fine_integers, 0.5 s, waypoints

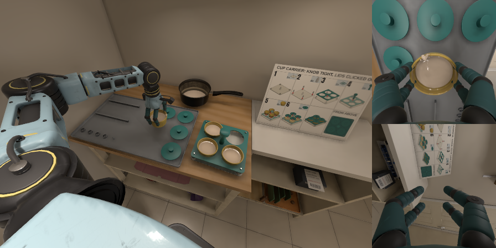R 471 -374 630, 98 8 -20, 20 2 98, 36, tips 19 -26 131, 19 26 131, -19 26 131, -19 -26 131. L 457 408 517, 0 0 -100, -97 -26 0, 71, tips 19 43 131, 19 -44 131, -19 -44 131, -19 44 131. Base. Head 32 49. Camera 119 42 1010, 56 34 -75, 52 -85 0
47129,-37403,63021,13102,14289,11602,3570,1856,-2608,13127,1857,2582,13130,-1857,2580,13128,-1857,-2617,13097,45704,40793,51741,-24946,19089,-65,7082,1920,4325,13072,1857,-4377,13121,-1857,-4402,13107,-1857,4392,13116,0,0,0,5500,8512

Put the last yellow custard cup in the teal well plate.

47150,-37464,62985,13101,14283,11611,3552,1856,-2577,13141,1857,2608,13136,-1857,2608,13134,-1857,-2643,13102,54821,25416,54748,-27607,14941,42,5587,1869,2901,12976,1857,-2354,12958,-1857,-2335,12913,-1857,2389,13005,-7,-5,0,5494,8508
